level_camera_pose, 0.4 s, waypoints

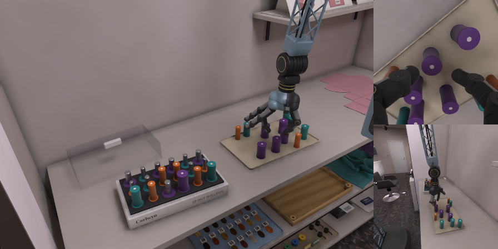R 334 637 983, -7 100 1, -97 -7 23, 47, tips 0 -36 176, 30 122 159, 0 34 178, -30 125 157. Camera 750, -3 52 86, 100 5 0
R583659496493600501403493523047t500500500i500500500m500500500r500500500

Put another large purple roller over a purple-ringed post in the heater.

R585661497493600502403493523047t500499500i500503497
